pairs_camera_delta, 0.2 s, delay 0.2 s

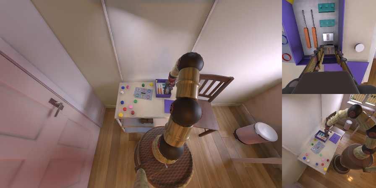R 299 -23 1085, 0 57 82, 100 3 -2, 40. Base. Camera 951, 0 -56 -83

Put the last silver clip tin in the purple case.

position x=-1 y=+7 z=+9 rotation rx=+0.3 ry=+0.1 rz=-0.1 grip=-5 | base forward=+0 left=+0 turn_left=+0.0
